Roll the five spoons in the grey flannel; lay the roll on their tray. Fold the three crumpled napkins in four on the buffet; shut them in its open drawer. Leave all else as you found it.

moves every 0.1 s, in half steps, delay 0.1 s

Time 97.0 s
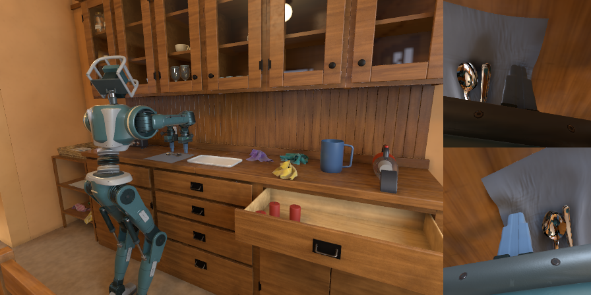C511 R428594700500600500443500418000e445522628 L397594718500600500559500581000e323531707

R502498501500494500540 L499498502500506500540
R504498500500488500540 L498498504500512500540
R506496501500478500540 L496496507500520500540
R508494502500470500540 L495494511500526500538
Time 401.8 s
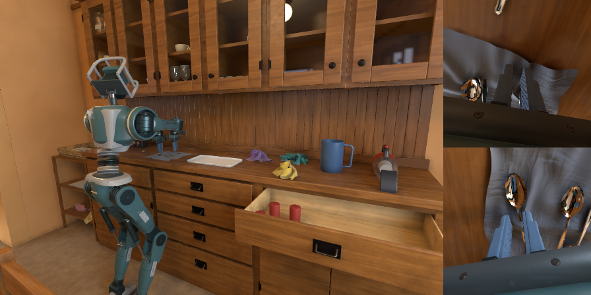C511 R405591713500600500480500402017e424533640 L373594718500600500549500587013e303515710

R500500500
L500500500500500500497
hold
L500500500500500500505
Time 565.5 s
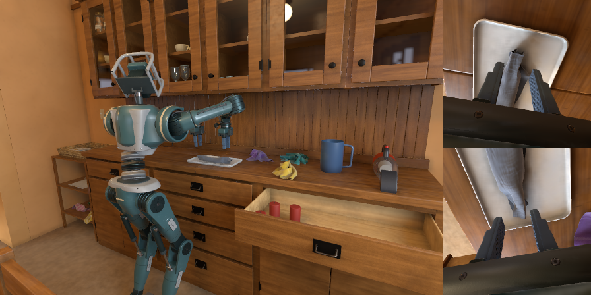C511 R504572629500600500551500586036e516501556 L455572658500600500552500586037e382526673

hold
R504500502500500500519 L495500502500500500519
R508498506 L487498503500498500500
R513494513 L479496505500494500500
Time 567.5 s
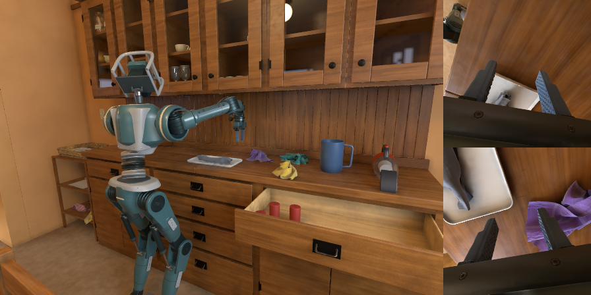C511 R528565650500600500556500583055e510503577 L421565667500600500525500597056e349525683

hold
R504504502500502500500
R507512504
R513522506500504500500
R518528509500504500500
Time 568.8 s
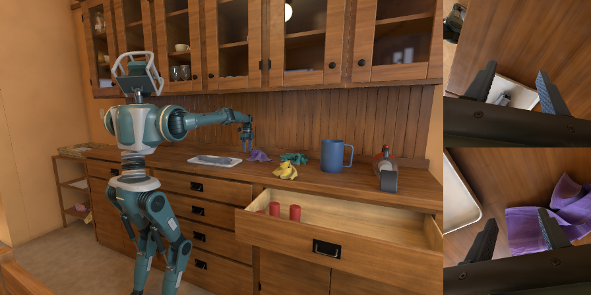C511 R541585655500600500565501576055e504519591 L421565667500600500525500597056e349525683

R508526502501502498500
R504526502
R502528501
R500526500
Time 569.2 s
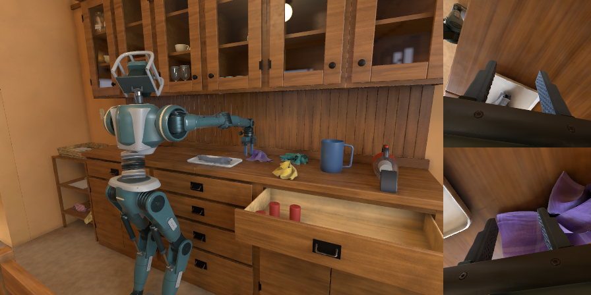C511 R543591656500600500567500575055e500525595 L421565667500600500525500597056e349525683

R500520500
R502514501
hold
hold
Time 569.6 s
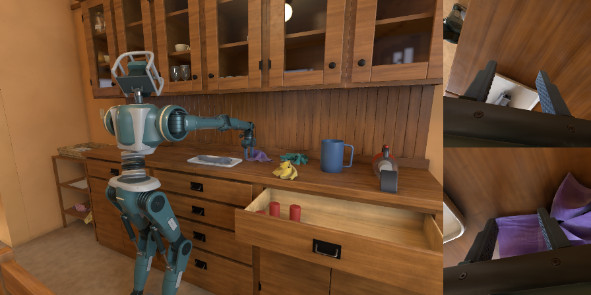C511 R543596656500600500567500575055e499528597 L421565667500600500525500597056e349525683

hold
R503500499500502500500
R504502502
R504502502500504500500e463524533
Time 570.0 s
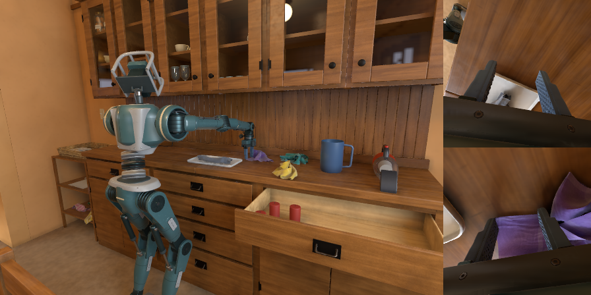C511 R543596656500600500567500574055e498528597 L421565667500600500525500597056e349525683

R502500501500504500500e458526535
Re474516521
hold
hold
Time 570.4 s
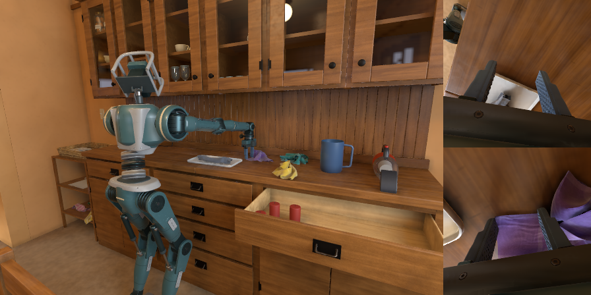C511 R544596656500600500569500573055e491533603 L421565667500600500525500597056e349525683

R500502500
hold
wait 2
R500502500
R500504500
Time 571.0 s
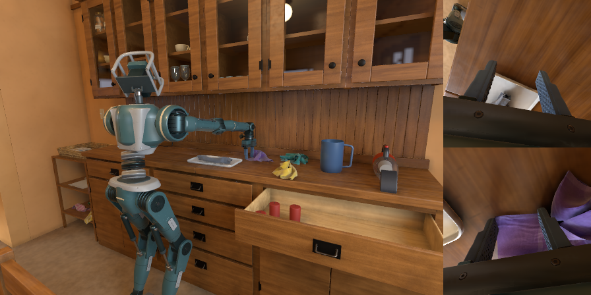C511 R544596656500600500568500573055e491533603 L421565667500600500525500597056e349525683

R501506498
R501508498
R498508499
R498508499500500500494
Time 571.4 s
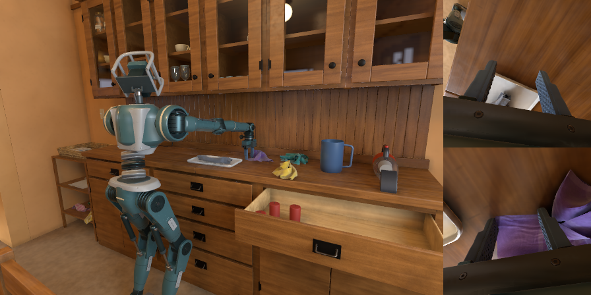C511 R544597656500600500568500573055e492533603 L421565667500600500525500597056e349525683

hold
R500508500499500502494
hold
R500508500500500500494
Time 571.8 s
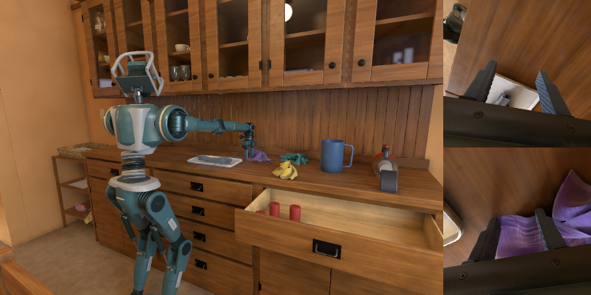C511 R544597656500600500569500573049e492533603 L421565667500600500525500597056e349525683

hold
hold
hold
R498508499500500500494
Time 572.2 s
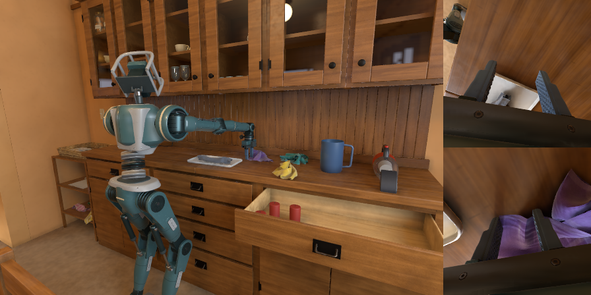C511 R544597656500600500569500573043e492533602 L421565667500600500525500597056e349525683

hold
hold
hold
R497508501499500502494
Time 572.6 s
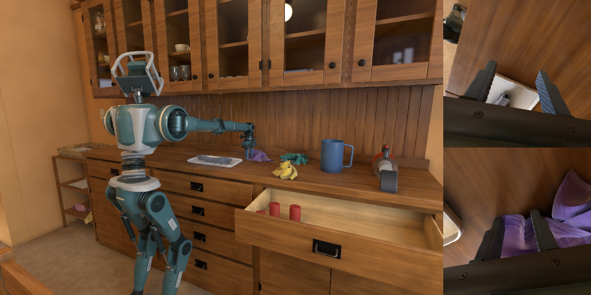C511 R544597656501600500569500573037e491533603 L421565667500600500525500597056e349525683

hold
hold
hold
R498508499500500500494
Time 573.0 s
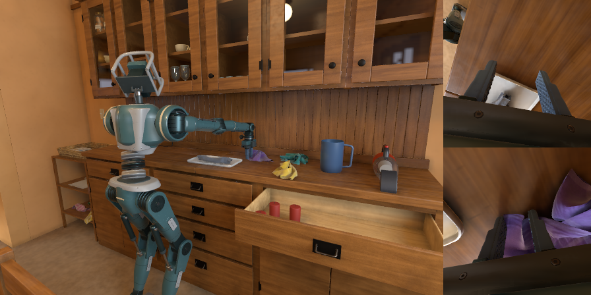C511 R544597656500600500569500573031e492533602 L421565667500600500525500597056e349525683

hold
hold
hold
R498506499499500502494
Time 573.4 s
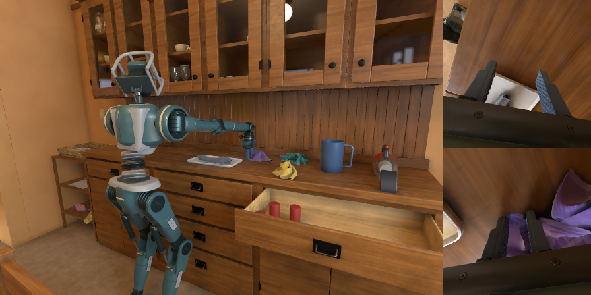C511 R544597656501600500569500572025e491533603 L421565667500600500525500597056e349525683

hold
hold
R498508499
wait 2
R500508500500500500494
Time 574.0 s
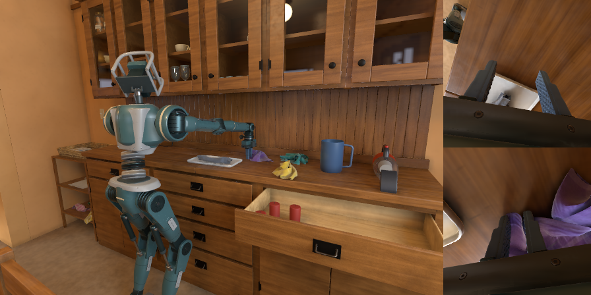C511 R543597656500600500569500572019e491533603 L421565667500600500525500597056e349525683

hold
hold
R498508499499500502497
hold
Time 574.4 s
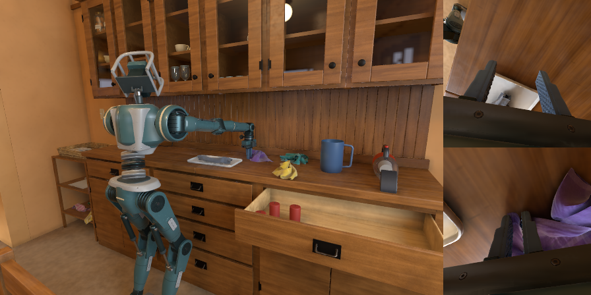C511 R544597656501600500569500572014e491533603 L421565667500600500525500597056e349525683

hold
hold
hold
R501506498500500500497e531484478
R496506494500500500504
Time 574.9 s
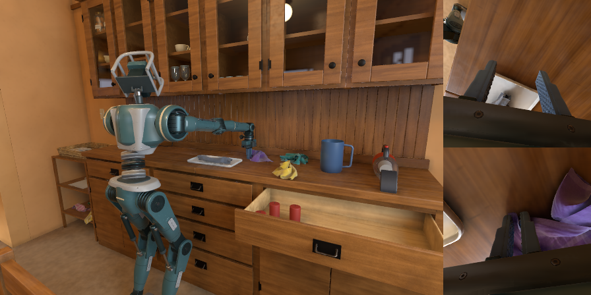C511 R544597656500600500569500572011e492533603 L421565667500600500525500597056e349525683

R494506490502500501504
R493506492501500503504
R496506496499500502504
R496506498
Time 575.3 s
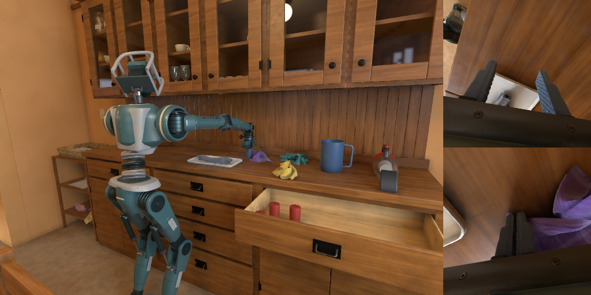C511 R543597655500600500569500572002e501527594 L421565667500600500525500597056e349525683

hold
hold
hold
hold
R499500497502498501500
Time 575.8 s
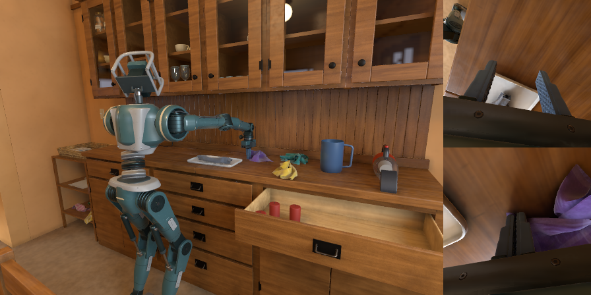C511 R543597655500600500569500572002e501526594 L421565667500600500525500597056e349525683

R498494495504498500500
R498482490508500497500
R496468485511500496500
R496460482513500496500e542466429
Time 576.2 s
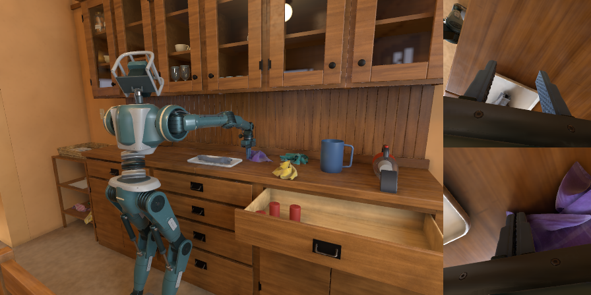C511 R542595653501600504568496573002e506523588 L421565667500600500525500597056e349525683

R496456480515500496500e537470427
R498456477519502498500e532466427
R498454472520502501500
R500450464523504503500
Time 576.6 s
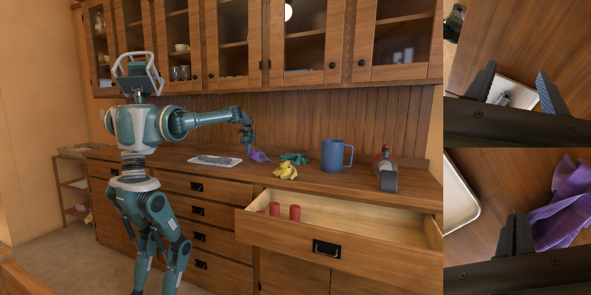C511 R542585649504598517569485571002e514515573 L421564667500600500525500597056e349525683

R502444456528504503500
R504442453530504504500
R504438453530506504500
R502438452530506504500
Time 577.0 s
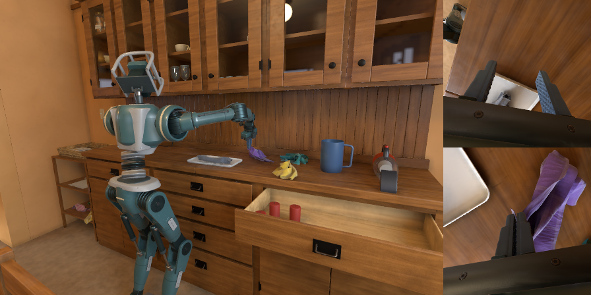C511 R542573639503593537571472564002e519511551 L421565667500600500525500597056e349525683

R502438452530506504500
R502440452529504505500
R498440454524504505500
R489440454519502507500
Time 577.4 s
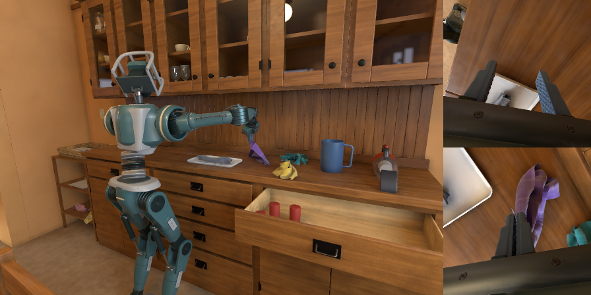C511 R542560629502583556575461554002e518513529 L421565667500600500525500597056e349525683

R480438454515502510500
R474438453512500513500
R474438453512500513500
R474438453512500513500
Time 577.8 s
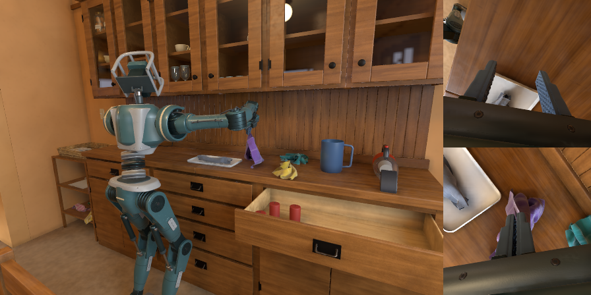C511 R538546619497576565578461549002e514516515 L421565667500600500525500597056e349525683

R474438453512502513500
R474438453510500512500
R475438456510500512500
R473434464508500511500
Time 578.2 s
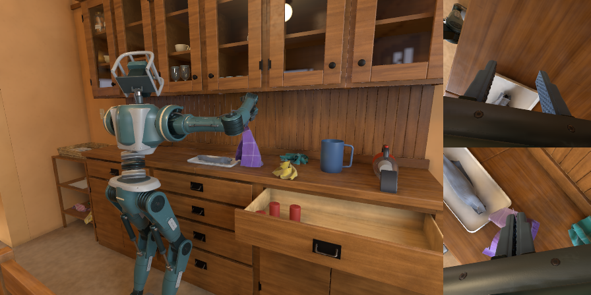C511 R532532609492570571582464545002e510520506 L421565667500600500525500597056e349525683

R471432472506498510500
R471430478504496509500
R470426480504496509500
R469424482503498508500
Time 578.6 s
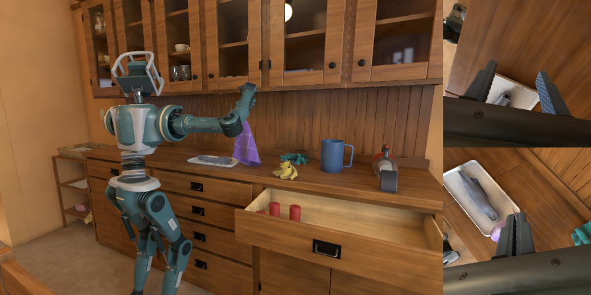C511 R526517603486565574584468544002e508521503 L421565667500600500525500597056e349525683

R471428483503498508500
R472434484504496506500
R476440486504496506500
R479450487502498505500
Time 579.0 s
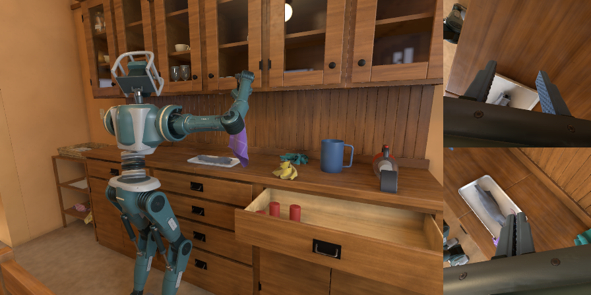C511 R520502599481563576584471545002e509518506 L421565667500600500525500597056e349525683

R484462492
R489472495501500503500
R493484496
R496492498502498501500
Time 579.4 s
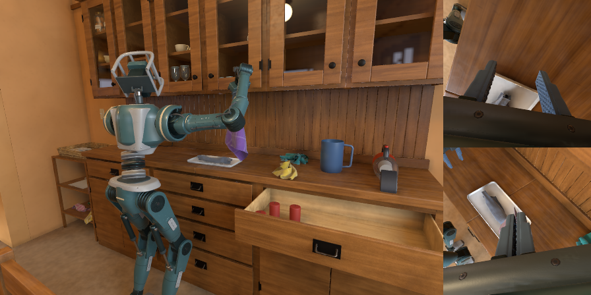C511 R517494597479561576585473546002e511516508 L421565667500600500525500597056e349525683

hold
hold
hold
hold
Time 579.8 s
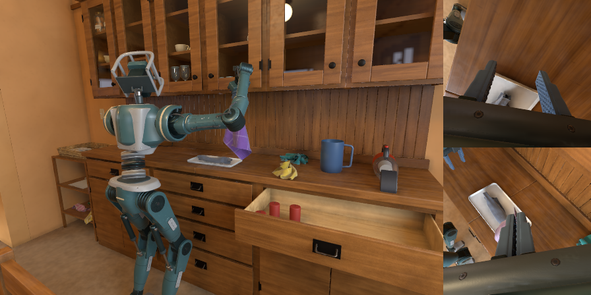C511 R516493597478561576585473546002e511515508 L421565667500600500525500597056e349525683

hold
hold
hold
hold
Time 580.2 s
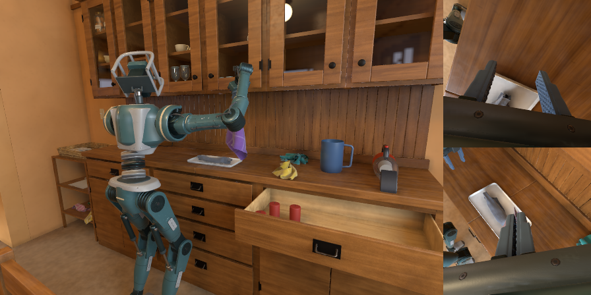C511 R516493597478561576585473546002e511515508 L421565667500600500525500597056e349525683

hold
hold
hold
hold
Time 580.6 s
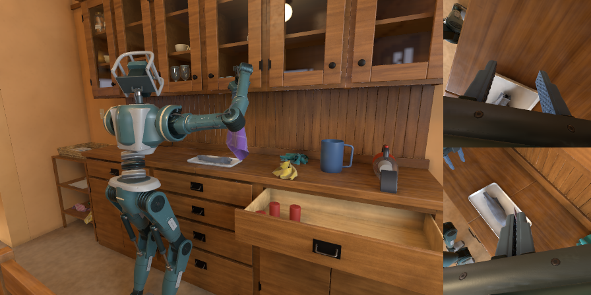C511 R516493597478561576585473546002e511515508 L421565667500600500525500597056e349525683

hold
hold
hold
hold
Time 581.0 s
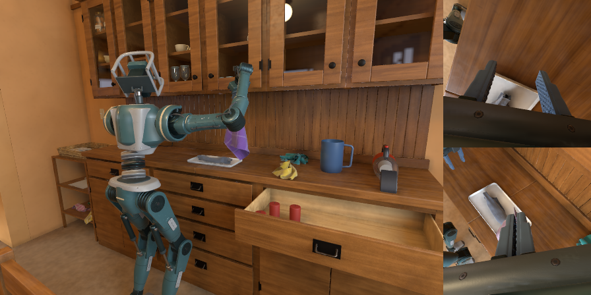C511 R516493597478561576585473546002e511515508 L421565667500600500525500597056e349525683

hold
hold
hold
hold
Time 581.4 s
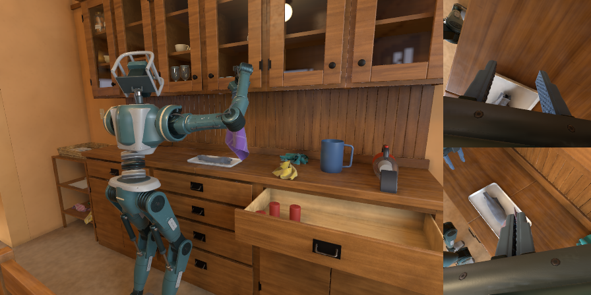C511 R516493597478561576585473546002e511515508 L421565667500600500525500597056e349525683

hold
hold
hold
hold
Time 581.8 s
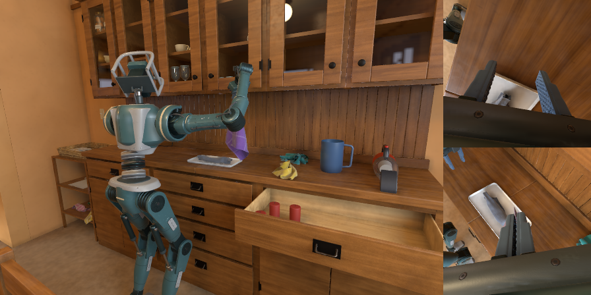C511 R516493597478561576585473546002e511515508 L421565667500600500525500597056e349525683

hold
hold
hold
hold
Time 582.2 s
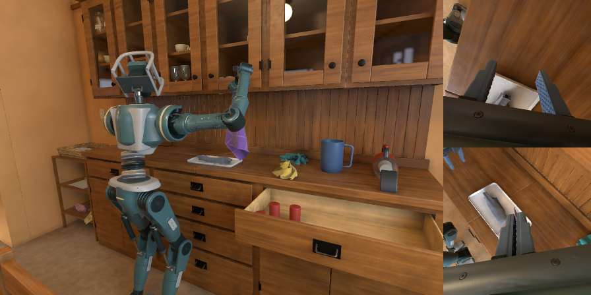C511 R516493597478561576585473546002e511515508 L421565667500600500525500597056e349525683

hold
hold
hold
hold
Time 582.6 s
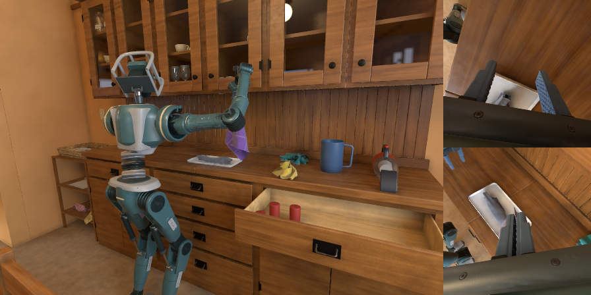C511 R516493597478561576585473546002e511515508 L421565667500600500525500597056e349525683

hold
hold
hold
hold
hold
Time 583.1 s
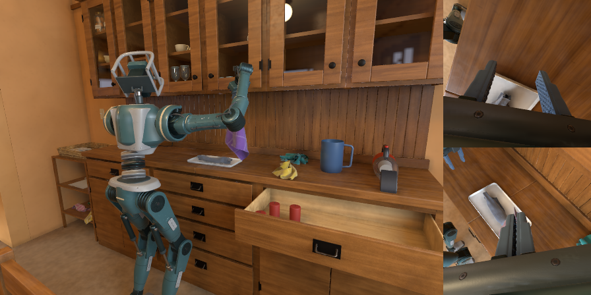C511 R516493597478561576585473546002e511515508 L421565667500600500525500597056e349525683

hold
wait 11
B500501500
B500505500
B499510501
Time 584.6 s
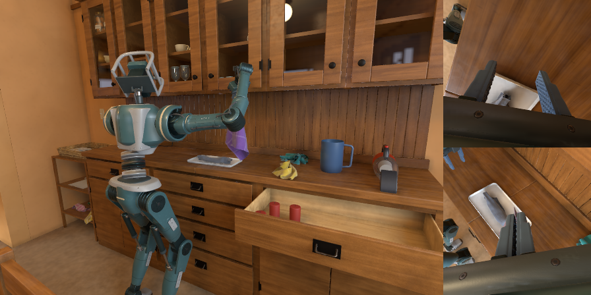C511 R516493597478561576585473546002e511515508 L421565667500600500525500597056e349525683

B498515502
B498519502
B498524502
B498527502
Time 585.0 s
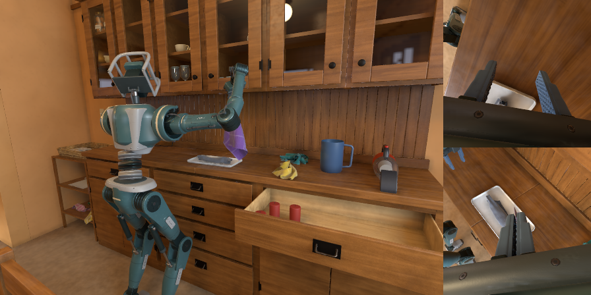C511 R510493601477561576584473546002e505515511 L414565670500600500525500597056e343525685

B497530503
B497533503
B497535503
B497536503
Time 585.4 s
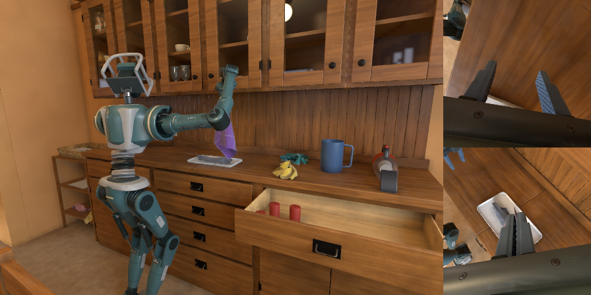C511 R497493608477561576584473547002e494515518 L401565677500600500524500597056e330525691

B497536503
B496537503
B496537503
B497536504
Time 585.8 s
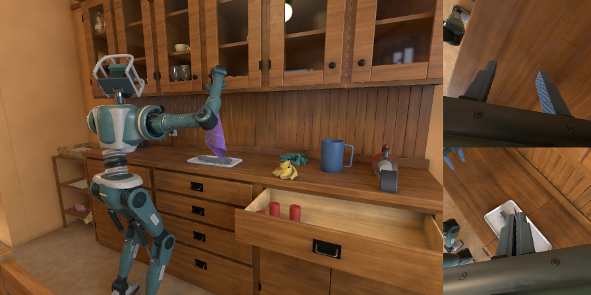C511 R483493617476561576584473548002e480515526 L385565684500600500523500597056e315525697

B497534504
B497532503
B497529502
B498526502
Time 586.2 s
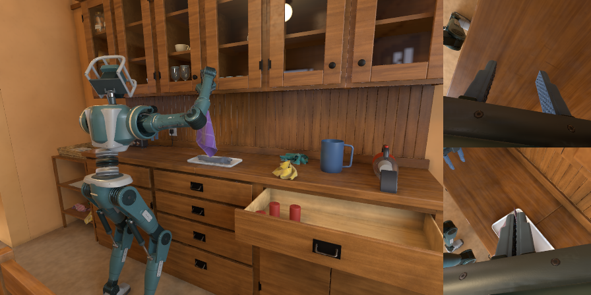C511 R469493624475561575583473549002e467515534 L371565691500600500522500598056e300525704

B498522502
B498518502
B499513501
B499509501
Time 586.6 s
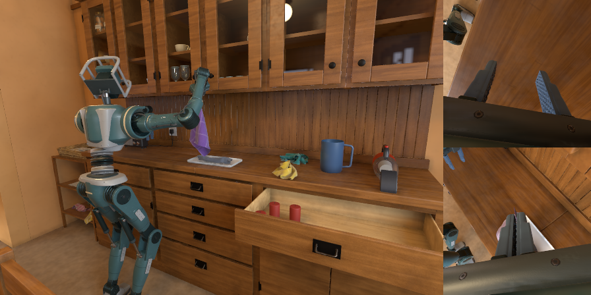C511 R460493629475561575583473549002e459515539 L362565695500600500522500598056e290525708

B500505500
hold
hold
hold
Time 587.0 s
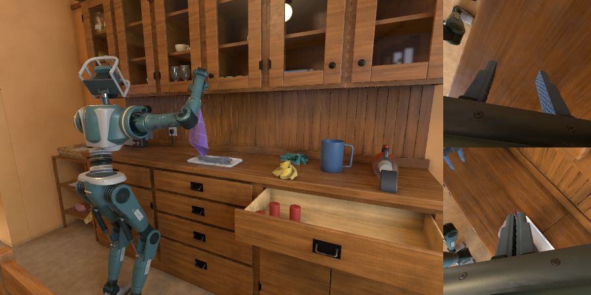C511 R459493630475561575583473549002e456515541 L360565696500600500522500598056e288525709

hold
hold
hold
hold
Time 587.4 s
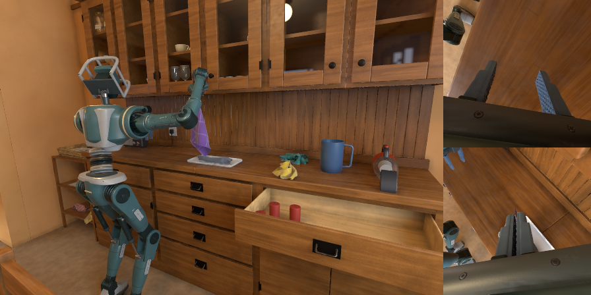C511 R459493630475561575583473549002e456515541 L360565696500600500522500598056e288525709

hold
hold
hold
hold
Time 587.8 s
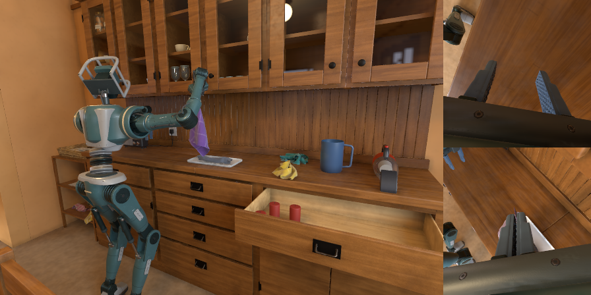C511 R459493630475561575583473549002e456515541 L360565696500600500522500598056e288525709

hold
hold
hold
hold
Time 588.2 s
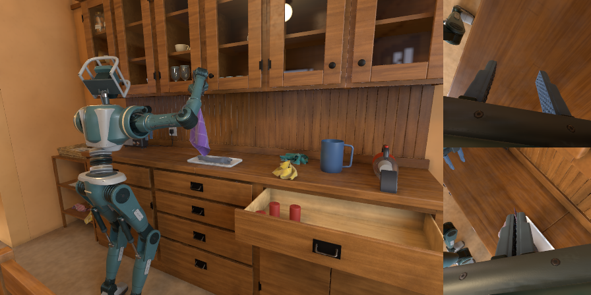C511 R459493630475561575583473549002e456515541 L360565696500600500522500598056e288525709

hold
hold
hold
hold
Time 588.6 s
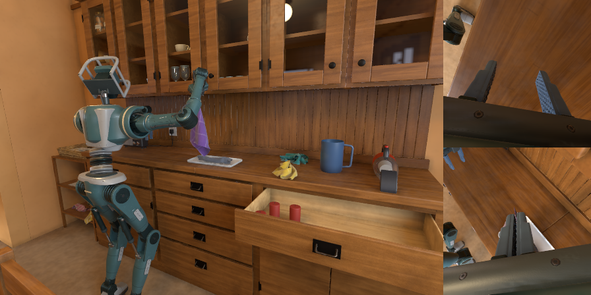C511 R459493630475561575583473549002e456515541 L360565696500600500522500598056e288525709

hold
hold
hold
hold
R494500504 L500500500497500496500
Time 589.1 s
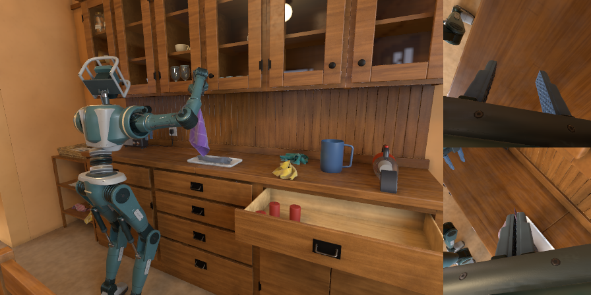C511 R459493630475561575583473549002e456515541 L360565696500600500522500598056e288525709

R487500507 L501500498496502491500
R479500514 L503498499494504486500
R471500521 L504498497489506481500
R465500525 L504498496488506476500
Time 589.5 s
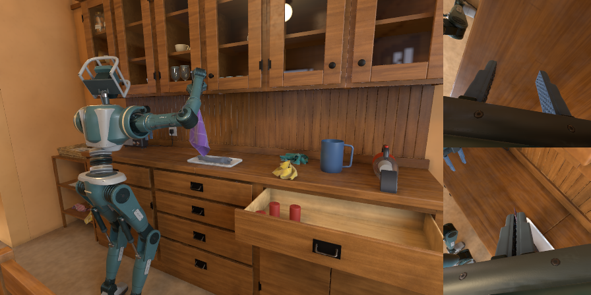C511 R456493632475561575583473549002e457515541 L361564696508600496524502597056e285526709

R460498527 L504498497487506473500
R457498528 L504496497485508472500
R459500529 L504496496485508472500
R460500527 L504496496485506472500
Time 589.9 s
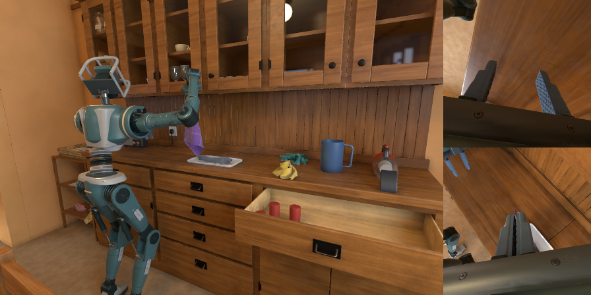C511 R447493638475561575583473549002e457513543 L362564695527595485530507595056e276530707

R460498527 L504494496485506472500
R460498527 L502494496485508472500
R460500527 L504494497485508472500
R459500529 L504494497485506472500
